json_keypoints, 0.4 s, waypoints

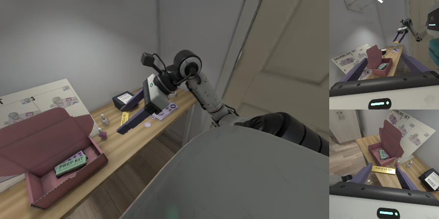R 400 -189 223, 50 58 -64, 76 -65 0, 88. L 359 282 262, 38 -92 -7, -92 -38 -10, 128. Base. Head -51 40. Camera 124 -66 491, 49 -59 -64, -77 -63 0
{"right": {"points": [340.7, -259.0, 300.5, 359.5, -154.3, 223.2, 441.5, -223.9, 223.7]}, "left": {"points": [313.0, 393.0, 270.4, 290.8, 254.7, 254.8, 427.2, 310.3, 269.3]}, "base": [0.0, 0.0, 0.000], "head": [-0.885, 0.698]}

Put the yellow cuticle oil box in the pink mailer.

{"right": {"points": [341.0, -259.0, 300.0, 362.8, -157.1, 223.0, 437.6, -220.2, 222.8]}, "left": {"points": [311.3, 393.8, 270.5, 289.8, 255.4, 254.9, 425.9, 311.7, 269.4]}, "base": [-2.0, 0.0, -0.028]}
